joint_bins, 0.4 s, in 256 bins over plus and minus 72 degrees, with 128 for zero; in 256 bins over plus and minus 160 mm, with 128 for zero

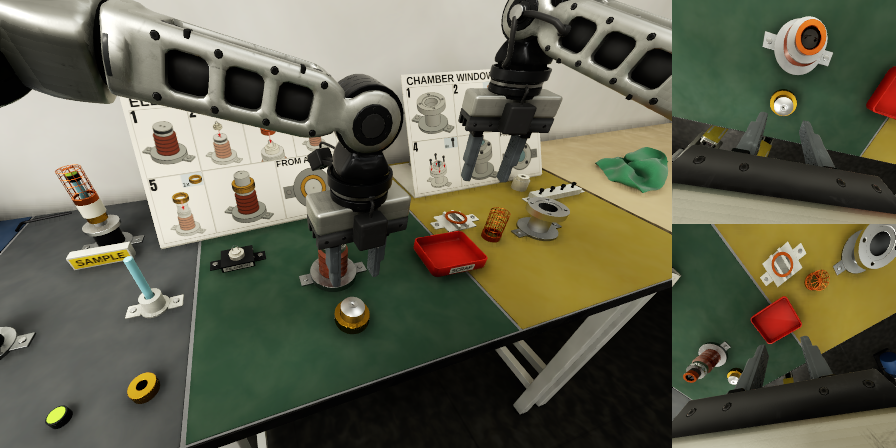R joints 100 25 -81 57 -90 106 -148, 567 -199 183, 0 0 -100, 0 -100 0, 46. L joints 118 12 -113 96 116 -73 98, 407 4 107, 0 0 -100, 41 -91 0, 46. Torso joints 347. Base. Head 5 37. Camera 127 7 395, 80 6 -60, 8 -100 0

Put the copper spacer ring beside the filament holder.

128 128 128 128 128 128 128 107 130 130 132 110 133 114 111 107 128 128 128 128 128 128
